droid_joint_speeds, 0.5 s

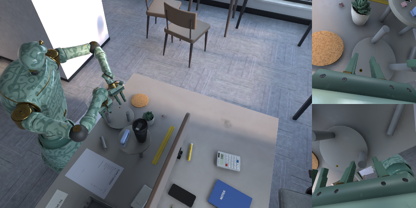R joints 99 21 -91 104 -130 108 88, 470 -49 862, 1 -1 -100, -64 -77 1, 49. L joints 91 43 -94 110 -135 52 24, 562 80 837, 42 -48 -77, -66 -75 11, 34. Torso joints 226. Base. Camera 806 -910 2053, 0 62 -78, 100 -1 -1

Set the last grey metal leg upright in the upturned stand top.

[0.03, 0.34, -0.27, 0.45, -0.42, 0.23, 0.66, 0.52, 0.08, 0.30, 0.52, 0.26, 0.94, 0.32, 0.51, 0.57, 0.000, 0.000, 0.000, 0.000]
